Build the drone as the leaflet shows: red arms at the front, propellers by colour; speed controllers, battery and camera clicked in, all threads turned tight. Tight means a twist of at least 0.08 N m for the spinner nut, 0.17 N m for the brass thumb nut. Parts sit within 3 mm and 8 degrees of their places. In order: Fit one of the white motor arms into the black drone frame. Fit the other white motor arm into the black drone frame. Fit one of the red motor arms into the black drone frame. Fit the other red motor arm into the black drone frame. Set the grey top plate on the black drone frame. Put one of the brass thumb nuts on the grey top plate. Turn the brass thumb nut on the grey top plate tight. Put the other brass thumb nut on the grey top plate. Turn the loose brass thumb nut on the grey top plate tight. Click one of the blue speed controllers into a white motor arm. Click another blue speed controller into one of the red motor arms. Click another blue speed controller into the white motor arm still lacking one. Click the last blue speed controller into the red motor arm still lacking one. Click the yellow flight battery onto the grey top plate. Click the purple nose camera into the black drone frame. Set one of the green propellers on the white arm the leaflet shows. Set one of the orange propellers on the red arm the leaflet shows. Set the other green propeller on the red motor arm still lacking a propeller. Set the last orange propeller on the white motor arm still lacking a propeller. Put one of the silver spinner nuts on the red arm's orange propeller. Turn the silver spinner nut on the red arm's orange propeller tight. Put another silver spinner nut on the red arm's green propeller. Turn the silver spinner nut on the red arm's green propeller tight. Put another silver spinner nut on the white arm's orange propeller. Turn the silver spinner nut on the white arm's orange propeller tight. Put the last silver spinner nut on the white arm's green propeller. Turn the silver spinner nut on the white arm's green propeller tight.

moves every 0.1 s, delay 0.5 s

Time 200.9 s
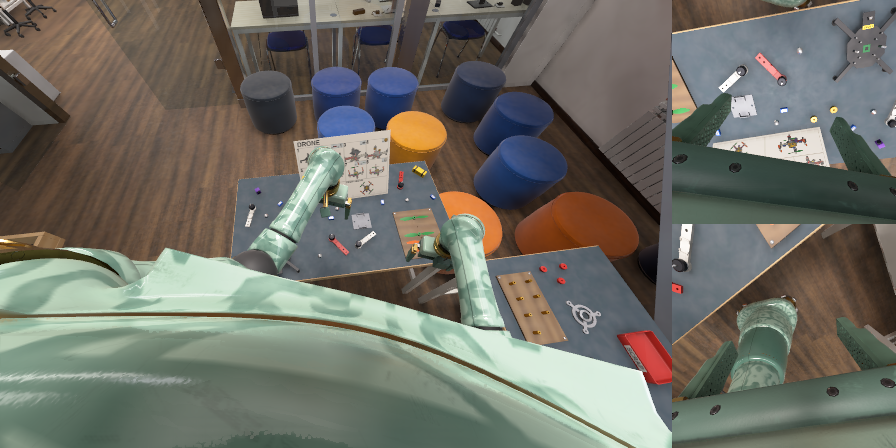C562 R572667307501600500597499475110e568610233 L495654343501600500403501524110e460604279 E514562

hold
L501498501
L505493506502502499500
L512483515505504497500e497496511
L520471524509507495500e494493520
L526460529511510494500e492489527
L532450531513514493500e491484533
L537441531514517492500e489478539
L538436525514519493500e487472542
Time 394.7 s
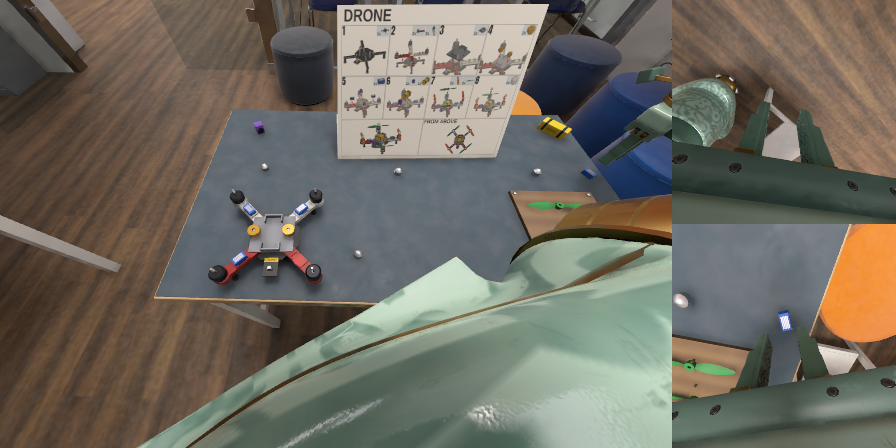C560 R659594348500600500591500541028e629545283 L345580248500600501450499586031e373537182 E471560

R500504500
hold
R500500499
R500500499500500500471
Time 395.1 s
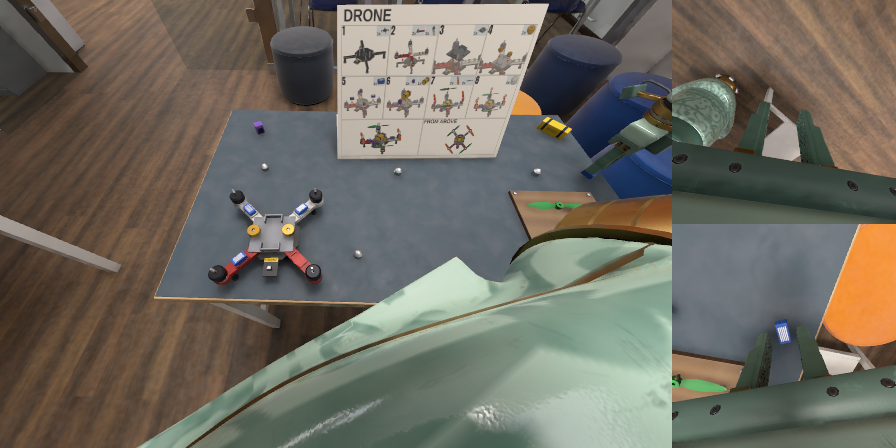C560 R660603348500600500591500541028e628547283 L345580248500600501450499586031e373537182 E471560

hold
hold
R500499500
R499497500
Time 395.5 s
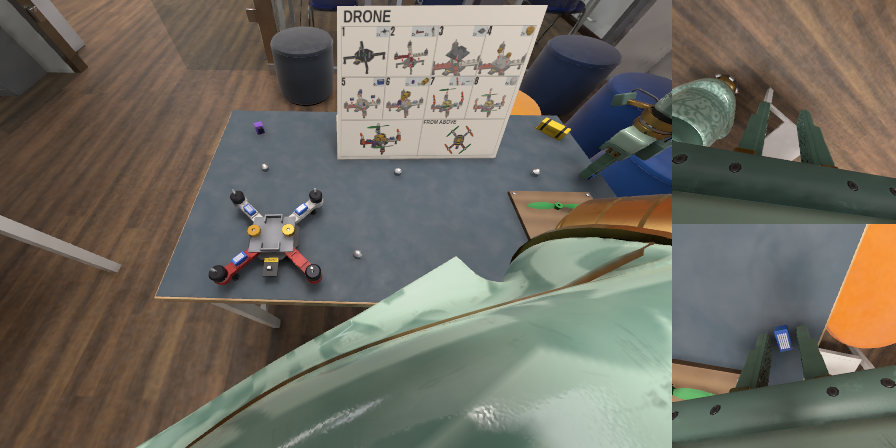C560 R660607348500600500591500541028e628548283 L345581248500600501449499586031e373537182 E471560

R497484500500499500500
R492470498
R478466496500498500500
R464471494500498500500
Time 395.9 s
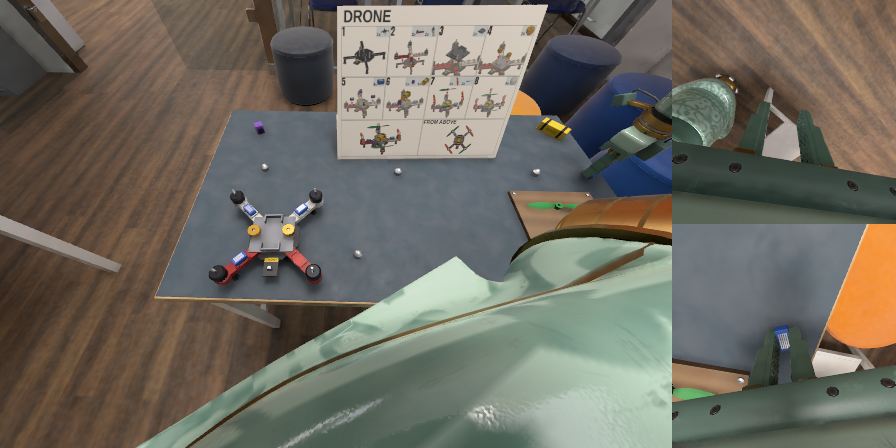C560 R660607348500600500591500541012e628548283 L345581248500600501450499586031e373537182 E471560

R455480493500497501500e504500481
R451488492499497501500e503500486
R448493492499497501500e502500489
R447497492499497501500e502497491
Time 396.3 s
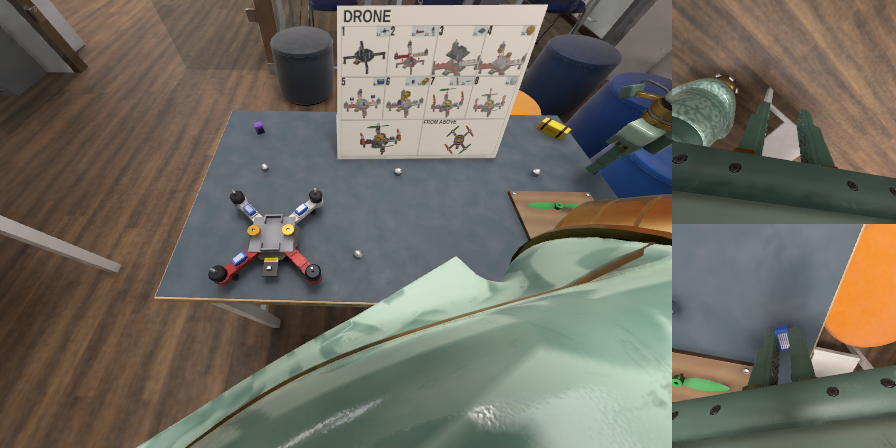C560 R658600348500600501591499542012e629547281 L345581248500600501450499586031e373537182 E471560

R447499491500497501500e502495493
R447499491499497501500e501496498
R447499492499497501500e500496504
R446499492e500494507
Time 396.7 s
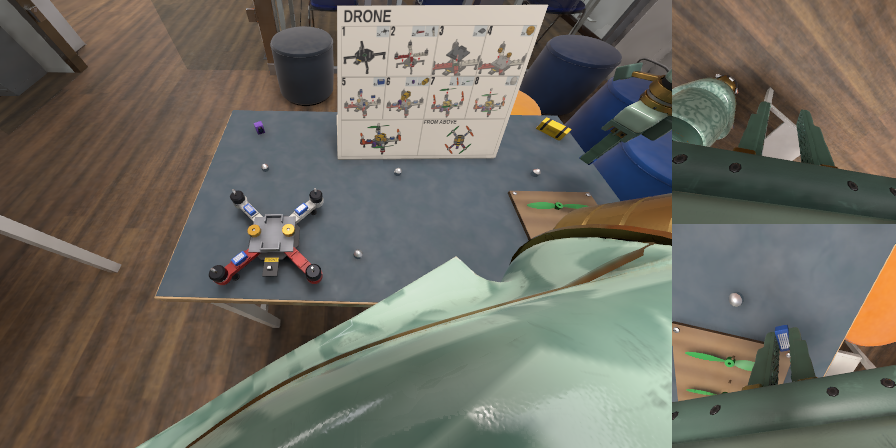C560 R641591346501600501589498545012e630547274 L345581248500600501450499586031e373537182 E471560

R446499492500498501500e500492510
R447499491500497501500e498493514
R447499491499497501500e497493520
R447499492499497501500e495492524
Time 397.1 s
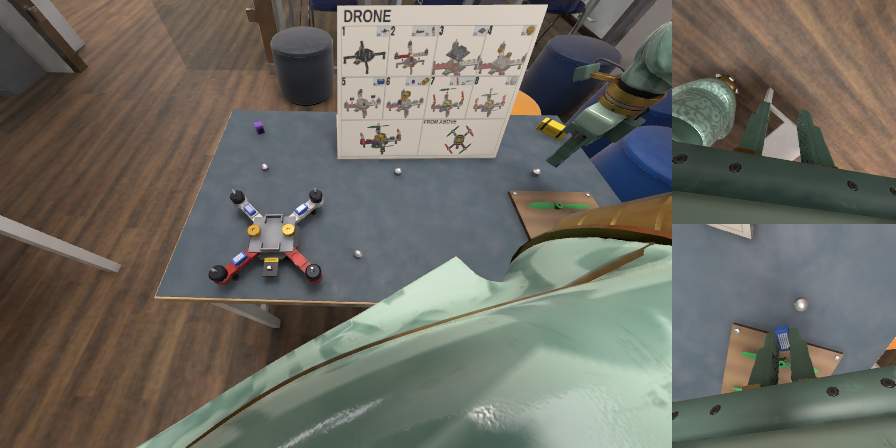C560 R619590342501600501587498549012e631545271 L345581248500600501450499586031e373537182 E471560

R447499492500497501500e493491528
R447499492500497501500e491491531
R446499491500497501500
R447499491499497501500
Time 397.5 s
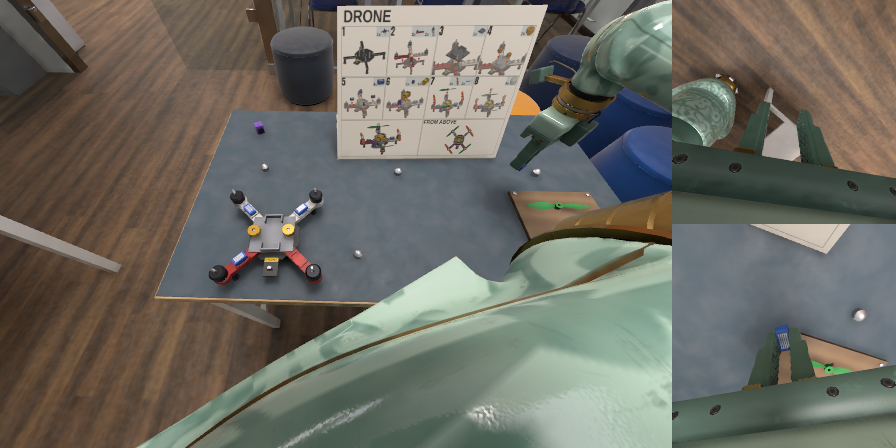C560 R598589339501600502585498552012e631542275 L345581248500600501450499586031e373537182 E471560

R447498491499497501500
R447498490500497501500
R447498488500497501500
R448499486500497501500
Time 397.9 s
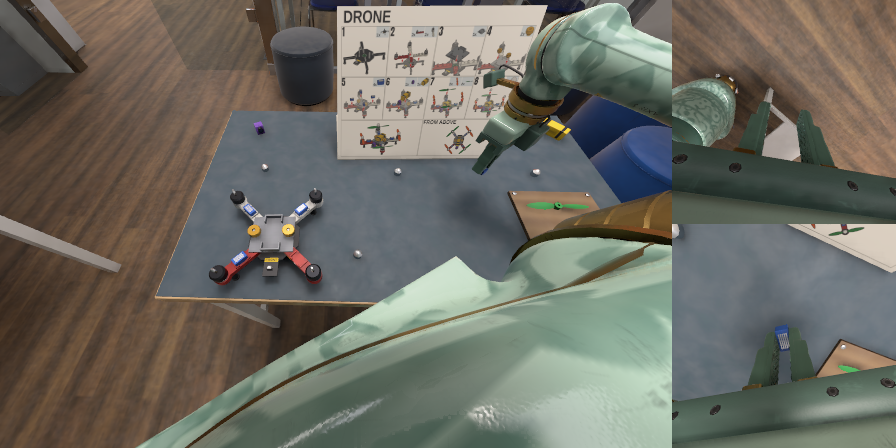C560 R575589337501600502583498556012e628539287 L345581248500600501450499586031e373538182 E471560

R450498483500497501500
R451498480500497501500e460486537
R452498476499497501500
R453497474
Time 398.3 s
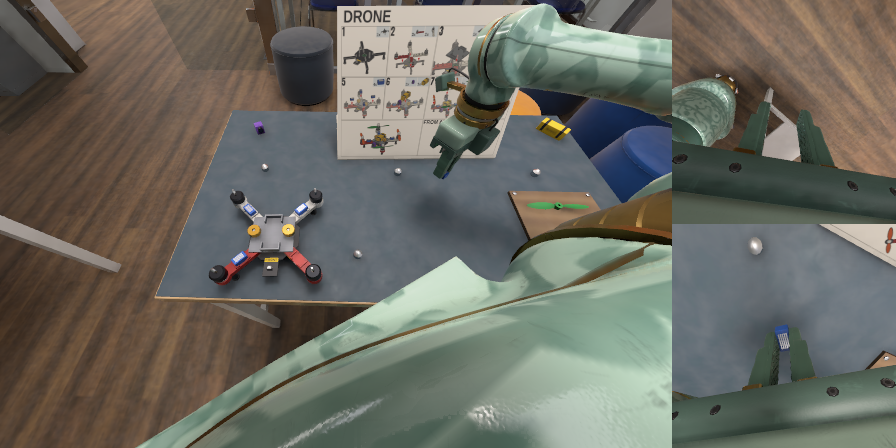C560 R553588333501600502581498559012e619534304 L345581248500600501450499586031e373537182 E471560

R455497471500498501500
R457497469500497501500
R458497467500496500500
R459497465499497500500
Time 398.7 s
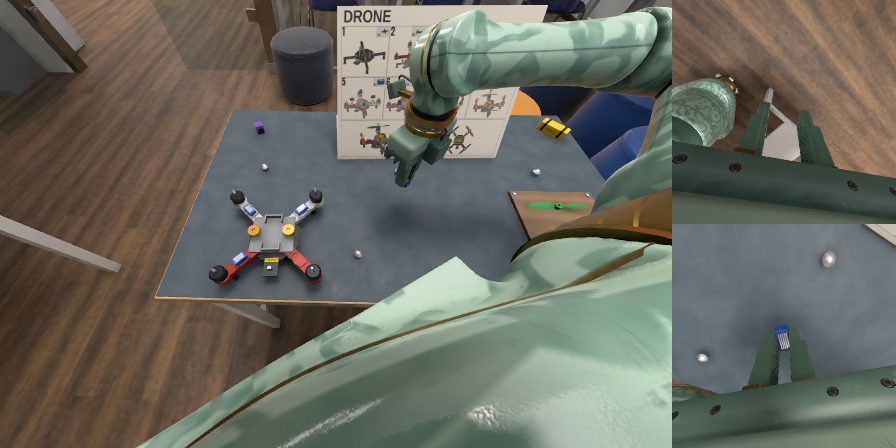C560 R532587326501600502578498562012e604529321 L345581248500600501450499586031e373537182 E471560

R459498465499497501500
R460500465500497501500
R460503465500497501500
R462506466500498501500e441502496
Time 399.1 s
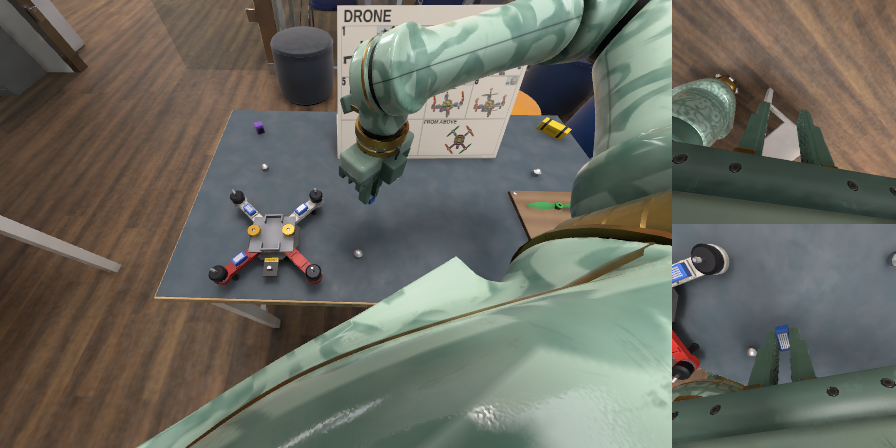C560 R513586315501600502576498565012e582523333 L345580248500600501450499586031e373537182 E471560

R470513473499498501500e454509495
R479517481e468513496
R489513491
hold
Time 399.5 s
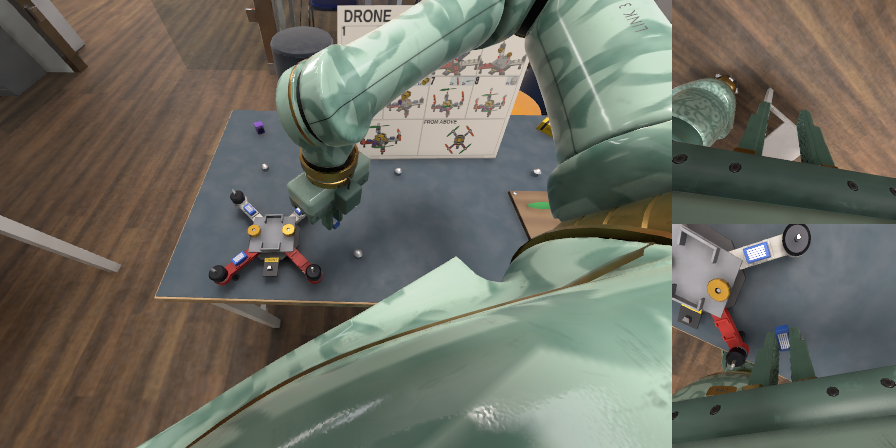C560 R496586301501600502573498569012e556518337 L345581248500600501450499586031e373537182 E471560

hold
hold
hold
R500502500
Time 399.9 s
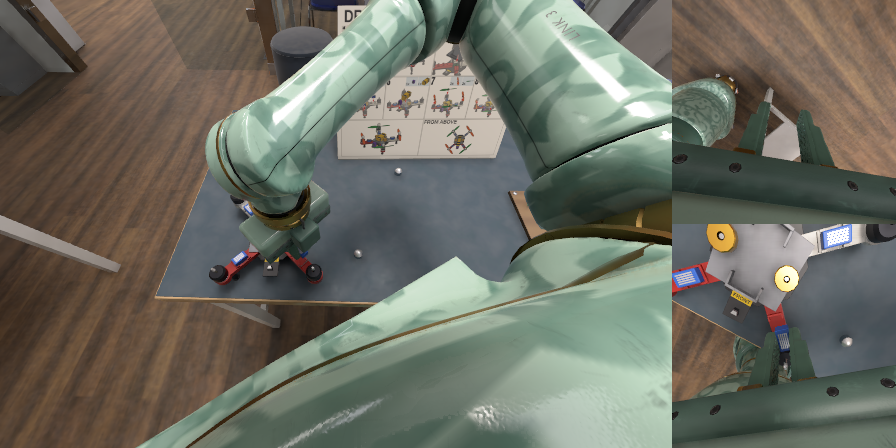C560 R483591289501600502571498571012e536521335 L345581248500600501450499586031e373537182 E471560

R501504501
R501505501500499500500
R501505500
R500505500
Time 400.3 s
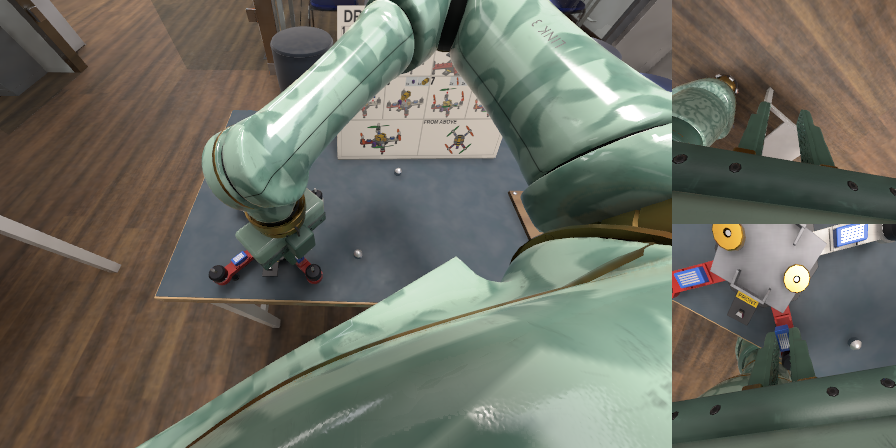C560 R482592289500600502571499571012e535522335 L345581248500600501450499586031e373537182 E471560

R500505500
R501505500
R501505499
R501505499
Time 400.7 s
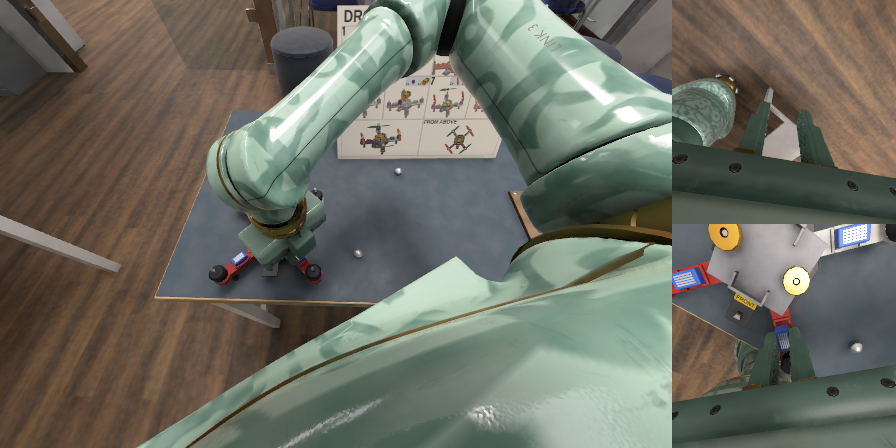C560 R482594289500600502570499571012e535523335 L345581248500600501450499586031e373537182 E471560

R501505499
R501507499
R501509499
R501511499
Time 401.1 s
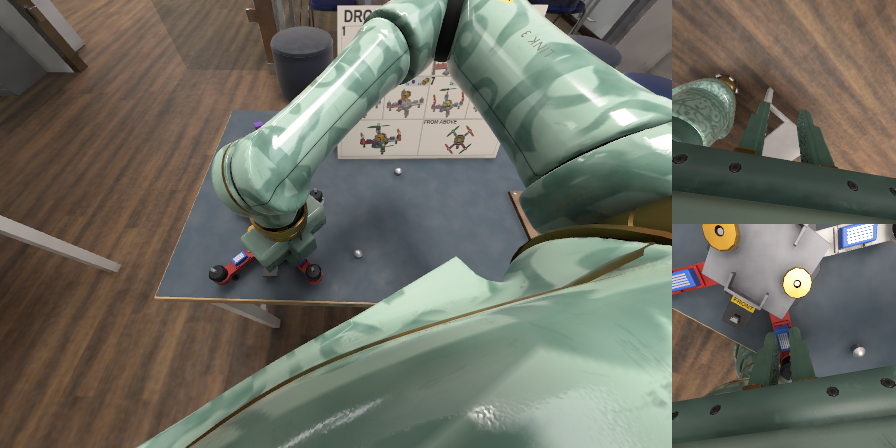C560 R483596289500600502570499571012e535525336 L345581248500600501450499586031e373537182 E471560

R501513499
R501500499
hold
hold
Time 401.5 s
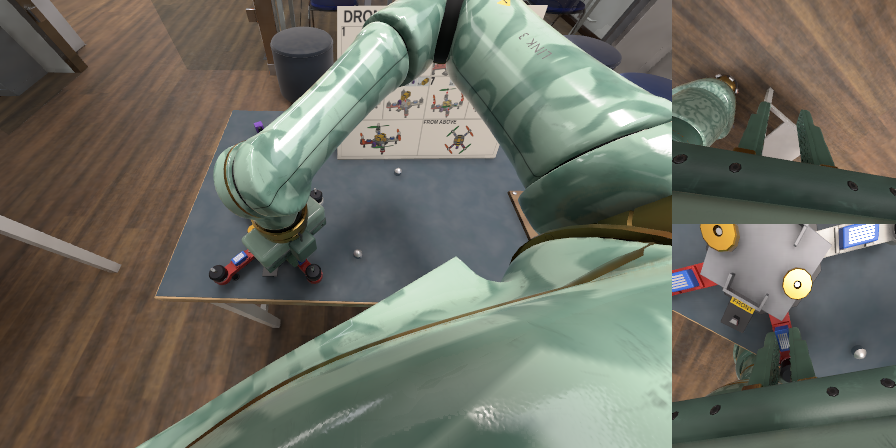C560 R482597290500600502570499571012e534525336 L345581248500600501450499586031e373537182 E471560

hold
hold
hold
R501499499
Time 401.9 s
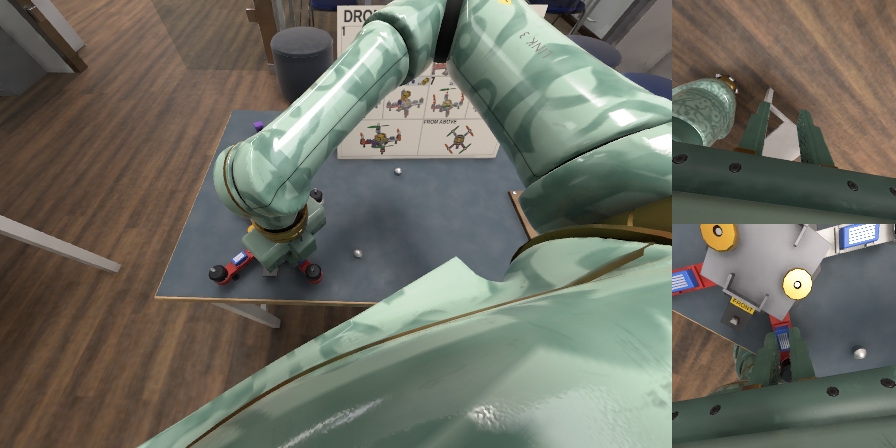C560 R483596289500600502570499571012e535525336 L345581248500600501450500586031e373537182 E471560

R501498499
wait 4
R500499499500500500512
hold
R500498500
R500489500
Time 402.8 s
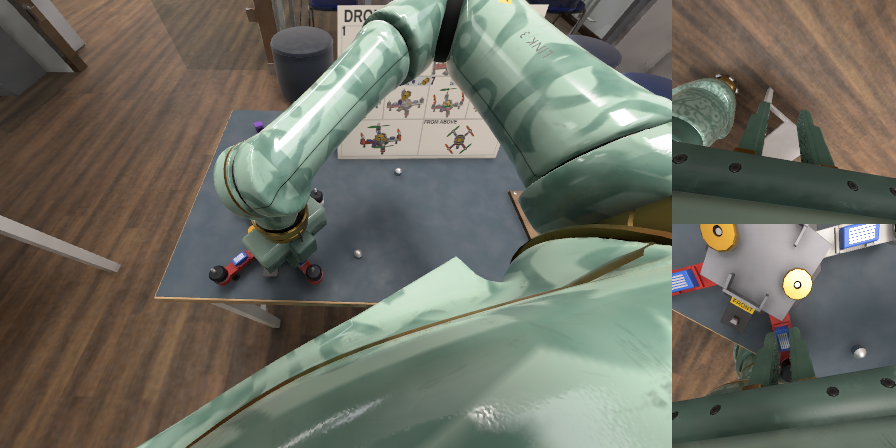C560 R483597289500600502570499571012e534525336 L345581248500600501450499586031e373537182 E471560

R501477500
R501467500
R500464500
R500471499
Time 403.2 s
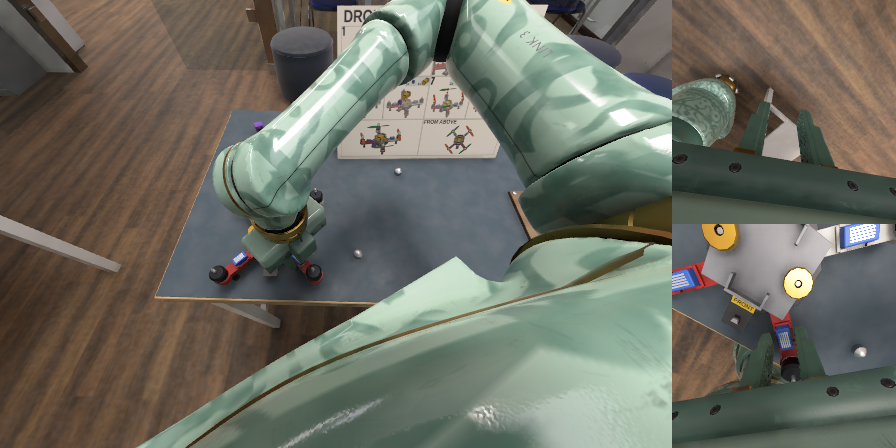C560 R482596289500600502570499571024e534525336 L345581248500600501450499586031e373537182 E471560

R500482499
R501492500
hold
hold
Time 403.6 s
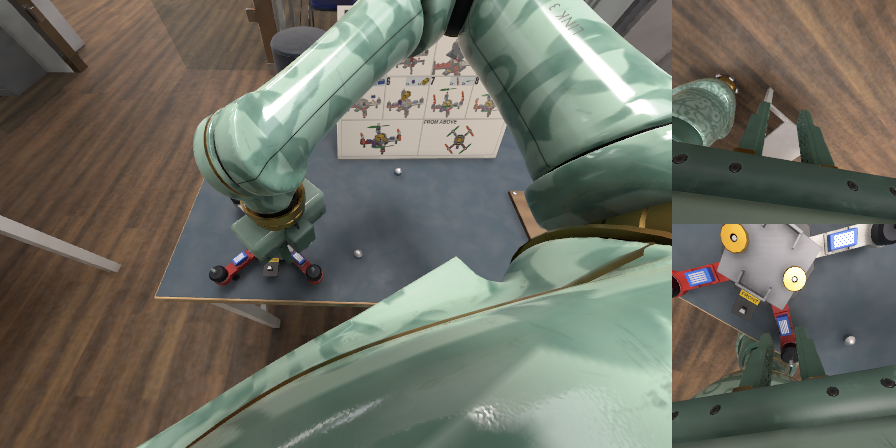C560 R483586289500600502570499571024e536518335 L345581248500600501450499586031e373537182 E471560

hold
B499497500
B497488500
B494475500
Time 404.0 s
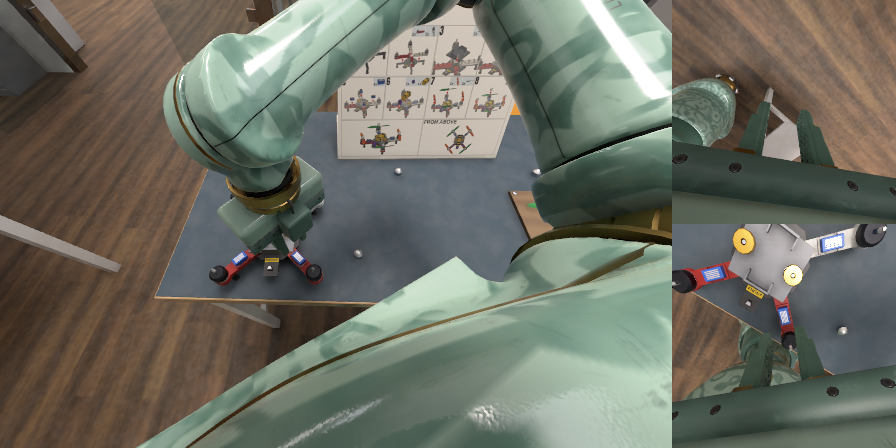C560 R483579289500600502570499571024e537511333 L345581248500600501450499586031e373537182 E471560

B491463500
B489455500
B487450500
B487449500
B488452500
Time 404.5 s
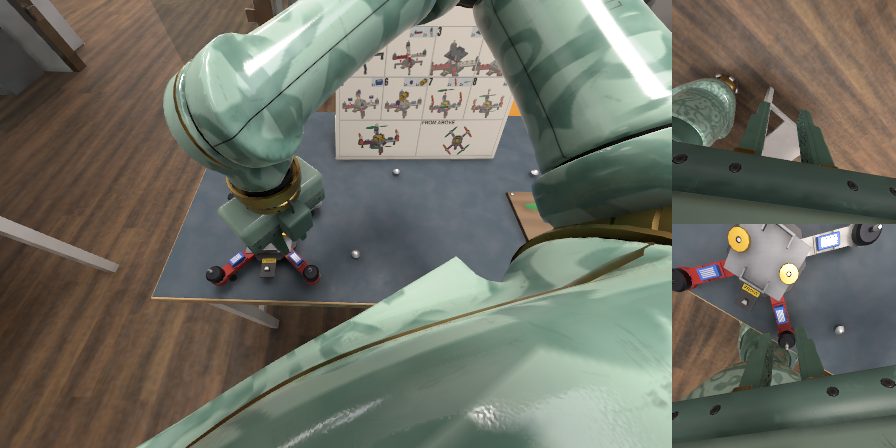C560 R483579289500600502570498571024e537511333 L345581248501600501450500586031e373537182 E472560

B490459500
B492468500
B495481500
hold
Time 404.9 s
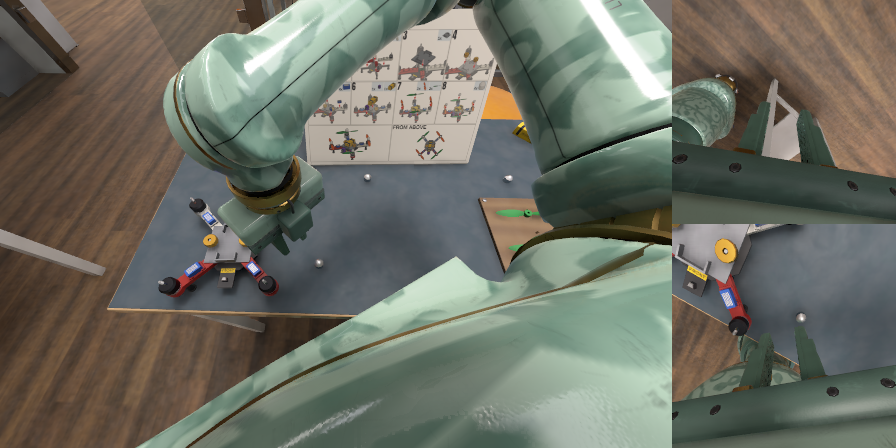C560 R483579289500600502570499571024e535511333 L345581248500600501450499586031e370537181 E471560

hold
hold
hold
hold
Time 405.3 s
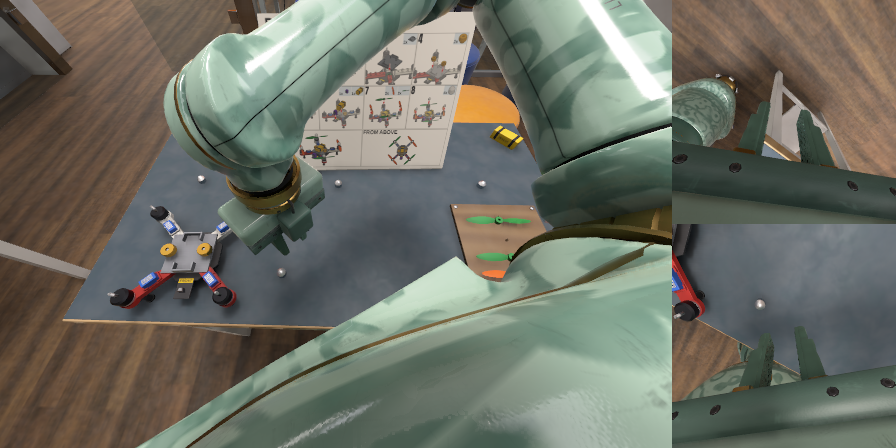C560 R482579289500600502570499571024e536511333 L345580248500600501450499586031e371537181 E471560

R509487505500500500540
R518476512500500500540
R535476523500500500540
R549484533500500500531
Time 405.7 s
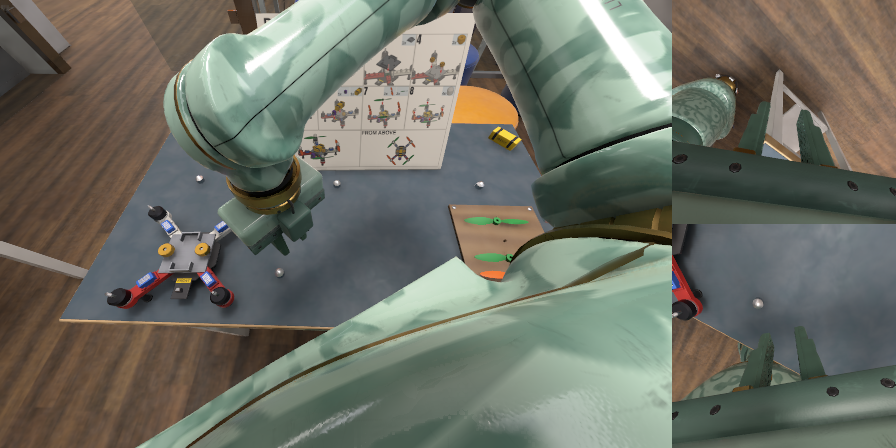C560 R483579289500600502570499571024e538511333 L345581248500600501450499586031e373537182 E471560

R556492538
R558498539e580520491
R559501539e580526483
R559502540
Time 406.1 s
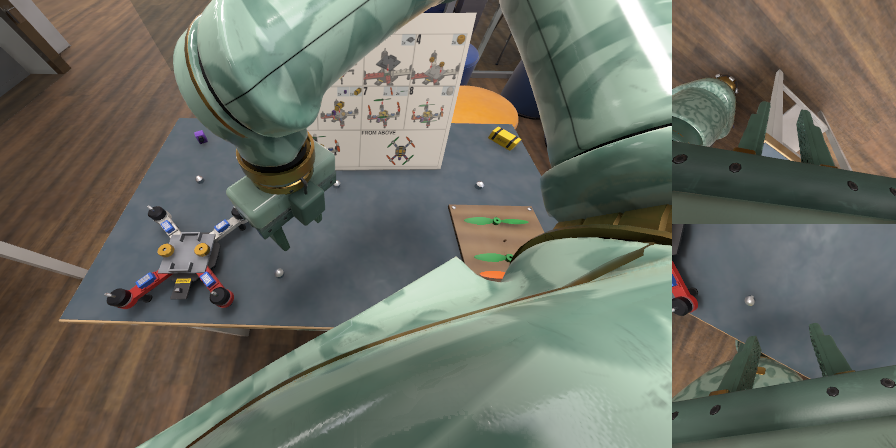C560 R488573293500600502570499571065e544508334 L345581248500600501450499586031e373537182 E471560

R559502539500499499500
R559502540500497499500
R559502540501489499500
R559502540501480499500
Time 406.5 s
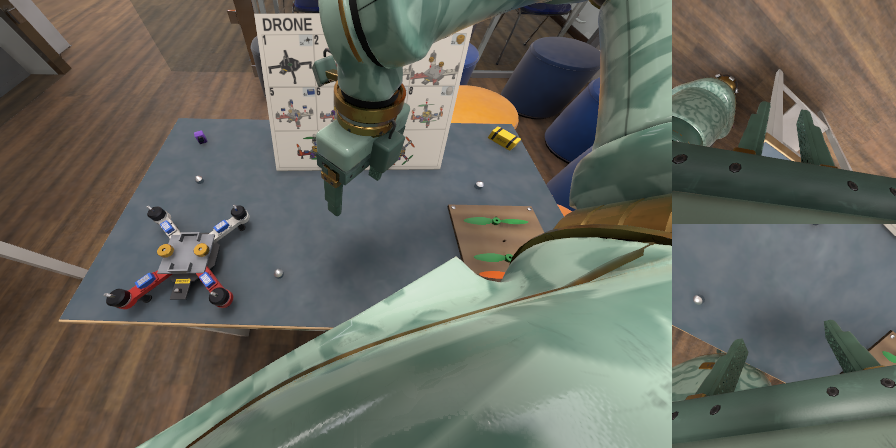C560 R511570308499600501570500571085e576511332 L345581248500600501450499586031e373537182 E471560

R559502540501474499500
R559502540501473498500
R559503540501473498500
R559503541501473499500
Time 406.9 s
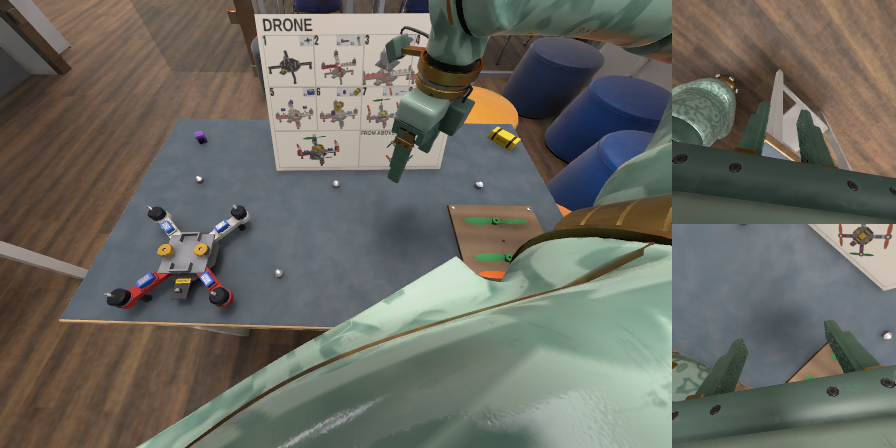C560 R535571325499600500567501574085e605523319 L345581248500600501450499586031e373537182 E471560

R560502541501472499500
R560501540501472499500
R559502540501473499500
R559504540501473499500
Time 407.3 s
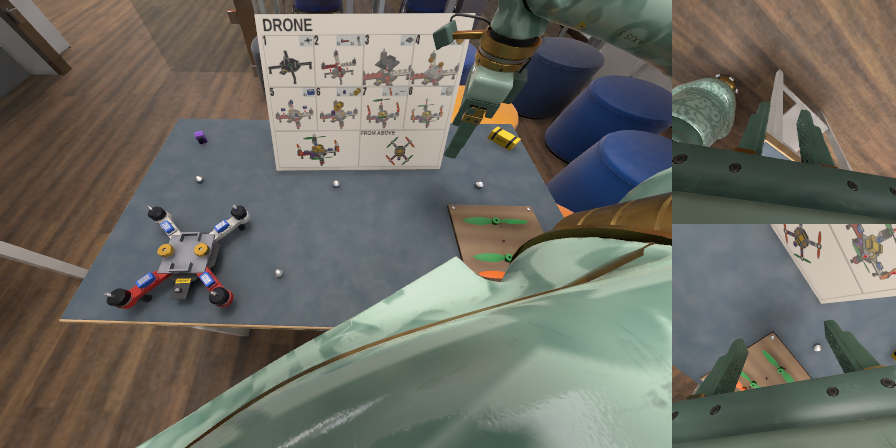C560 R560572341499600501536500593085e619532304 L345581248500600501450499586031e373537182 E471560

R558508540501473499500
R556515538501473499500
R549529533501473499500
R540540527501475499500
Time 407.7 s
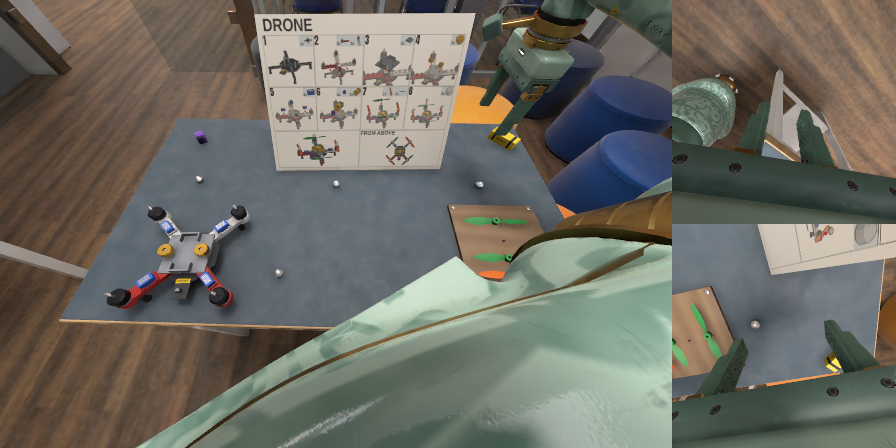C560 R585572358499600500497500600085e623534298 L345581248500600501450499586031e373537182 E471560

R526541517501482498500
R512535508502489498500
R504521502
R502508500501498499500
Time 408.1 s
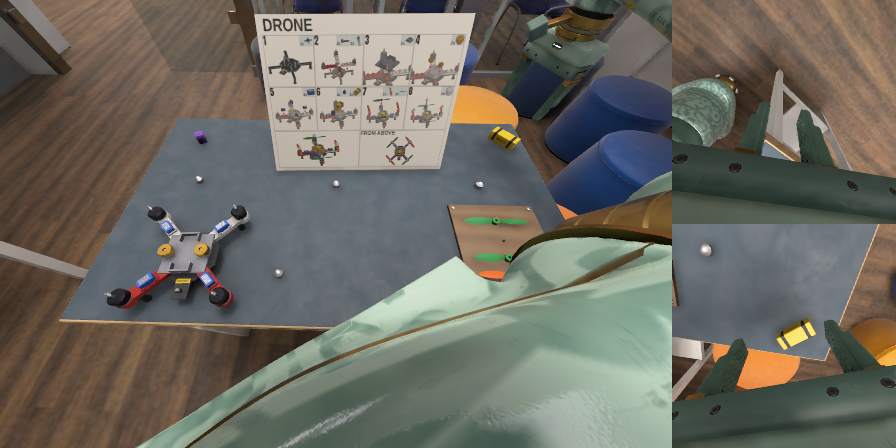C560 R608577374498600500459500591085e621533302 L345581248500600501450499586031e373537182 E471560

hold
R500499500500500500500
R500499500
hold
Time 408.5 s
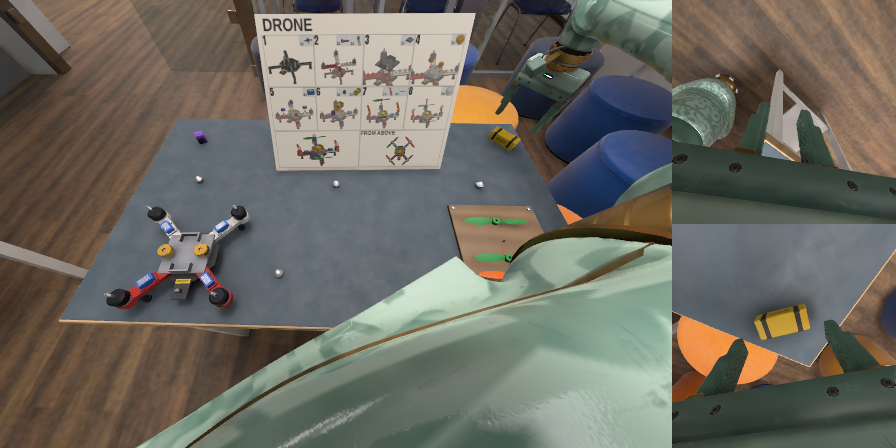C560 R617593380500600500439500579085e617534307 L345581248500600501450499586031e373537182 E471560

R500502500
R501510499500499500500
R501518499
R501520499
R500517500
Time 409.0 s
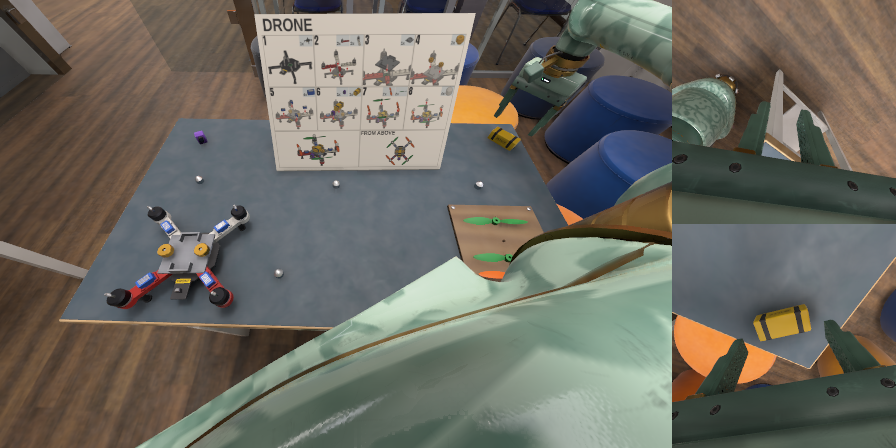C560 R617594380500600500438500579085e617534307 L345581248500600501450499586031e373537182 E471560

R500513500
R500508499
R500504499
hold
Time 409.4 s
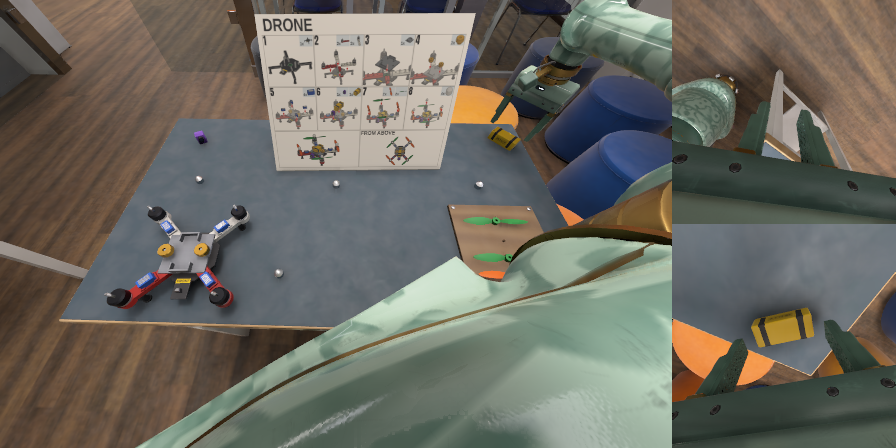C560 R617599380500600500438500578085e617535308 L345581248500600501450499586031e373537182 E471560

hold
R500499500500500500472
hold
hold
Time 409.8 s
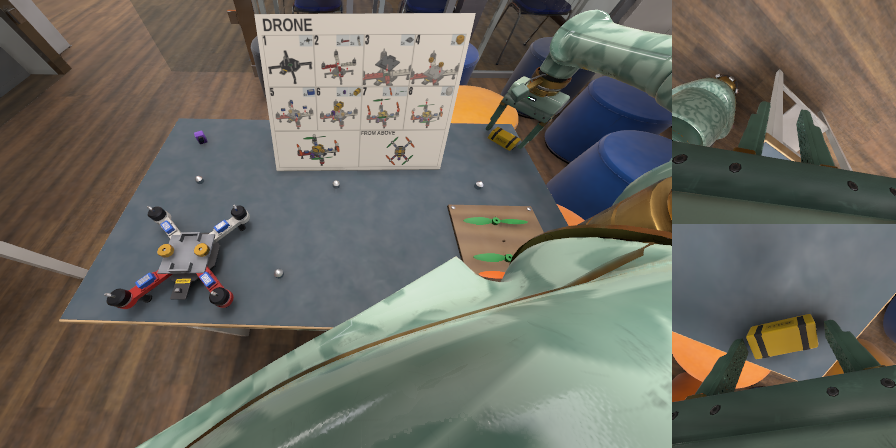C560 R617604380500600500438500578085e616536308 L345581248500600501450499586031e373537182 E471560

hold
R500497499
R499484498
R498469494500501500500
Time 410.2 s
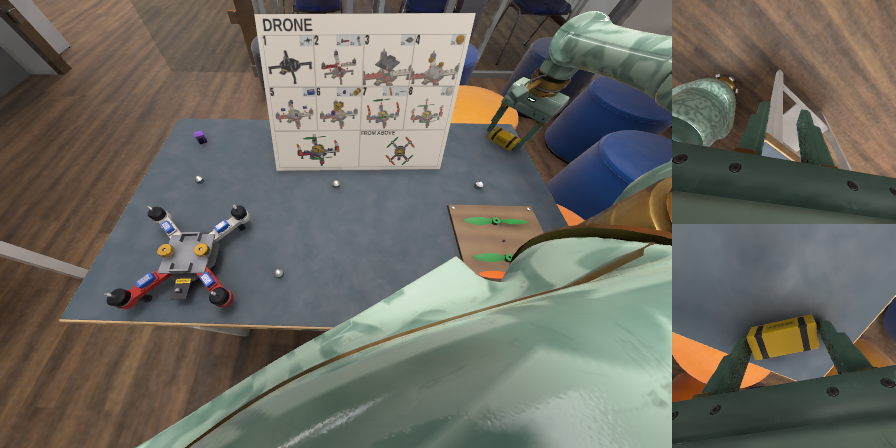C560 R617604380500600500438500578069e616536308 L345581248500600501450499586031e373537182 E471560

R493462483500502500500
R487464471500504500500
R482473461500505500500
R478483456499505500500
R473490455499504500500e515505468
